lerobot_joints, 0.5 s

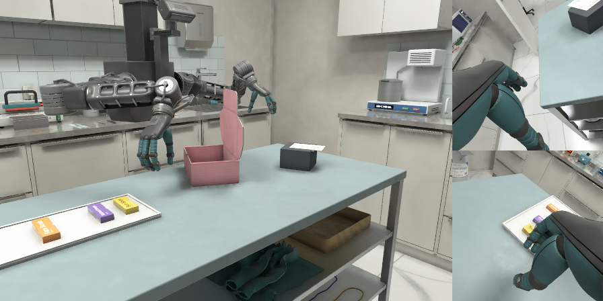R joints 79 78 -76 105 51 -101 114, 512 -537 97, 17 0 -99, 0 -100 0, 48, tips 15 16 124, 21 78 126, 4 78 126, -12 79 122. L joints 56 61 -39 128 58 -94 51, 488 249 155, 0 0 -100, -100 0 0, 96, tips 15 12 123, 21 -106 124, 4 -106 125, -13 -107 122. Torso joints 262. Base. Camera 1095 -1265 356, -45 86 -24, 89 46 -1
{"right_j1.pos": 78.8, "right_j2.pos": 78.3, "right_j3.pos": -75.9, "right_j4.pos": 104.8, "right_j5.pos": 50.9, "right_j6.pos": -101.0, "right_j7.pos": 114.5, "right_grip.pos": 50, "right_thumb_x.pos": 15.0, "right_thumb_y.pos": 15.6, "right_thumb_z.pos": 124.4, "right_index_x.pos": 20.9, "right_index_y.pos": 78.2, "right_index_z.pos": 125.7, "right_middle_x.pos": 3.8, "right_middle_y.pos": 78.3, "right_middle_z.pos": 125.6, "right_ring_x.pos": -12.1, "right_ring_y.pos": 79.1, "right_ring_z.pos": 121.8, "left_j1.pos": 55.7, "left_j2.pos": 60.7, "left_j3.pos": -38.6, "left_j4.pos": 128.0, "left_j5.pos": 58.0, "left_j6.pos": -94.3, "left_j7.pos": 51.3, "left_grip.pos": 100, "left_thumb_x.pos": 15.1, "left_thumb_y.pos": 12.0, "left_thumb_z.pos": 123.1, "left_index_x.pos": 21.1, "left_index_y.pos": -105.6, "left_index_z.pos": 124.2, "left_middle_x.pos": 4.0, "left_middle_y.pos": -106.2, "left_middle_z.pos": 125.3, "left_ring_x.pos": -12.5, "left_ring_y.pos": -106.9, "left_ring_z.pos": 121.5, "t1.pos": 262.4, "forward.pos": 0.0, "left.pos": 0.0, "turn_left.pos": 0.0}

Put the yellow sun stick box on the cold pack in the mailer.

{"right_j1.pos": 77.9, "right_j2.pos": 78.7, "right_j3.pos": -77.9, "right_j4.pos": 88.5, "right_j5.pos": 50.5, "right_j6.pos": -100.3, "right_j7.pos": 119.4, "right_grip.pos": 50, "right_thumb_x.pos": 15.1, "right_thumb_y.pos": 15.3, "right_thumb_z.pos": 124.4, "right_index_x.pos": 20.9, "right_index_y.pos": 78.7, "right_index_z.pos": 125.7, "right_middle_x.pos": 3.9, "right_middle_y.pos": 78.4, "right_middle_z.pos": 125.5, "right_ring_x.pos": -12.1, "right_ring_y.pos": 79.3, "right_ring_z.pos": 121.8, "left_j1.pos": 55.4, "left_j2.pos": 60.9, "left_j3.pos": -38.7, "left_j4.pos": 128.1, "left_j5.pos": 57.8, "left_j6.pos": -94.1, "left_j7.pos": 51.3, "left_grip.pos": 100, "left_thumb_x.pos": 15.0, "left_thumb_y.pos": 12.0, "left_thumb_z.pos": 123.1, "left_index_x.pos": 21.1, "left_index_y.pos": -105.6, "left_index_z.pos": 124.2, "left_middle_x.pos": 4.0, "left_middle_y.pos": -106.2, "left_middle_z.pos": 125.3, "left_ring_x.pos": -12.6, "left_ring_y.pos": -106.9, "left_ring_z.pos": 121.6, "t1.pos": 264.2, "forward.pos": 0.0, "left.pos": -0.1, "turn_left.pos": 0.0}
